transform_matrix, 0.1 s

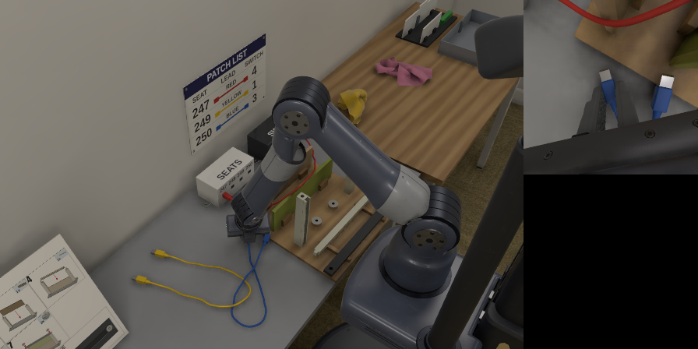R 497 69 15, 24 -27 -93, -74 -67 0, 14. Base. Camera -64 772 1135, 42 -58 -70, -81 -59 0
matrix: 0.625 -0.742 0.242 0.497 -0.692 -0.671 -0.267 0.069 0.360 0.000 -0.933 0.015; gripper: 0.014
base: 0.000 0.000 0.000

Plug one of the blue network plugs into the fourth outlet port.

matrix: 0.625 -0.742 0.241 0.495 -0.692 -0.670 -0.267 0.070 0.360 0.000 -0.933 0.020; gripper: 0.000
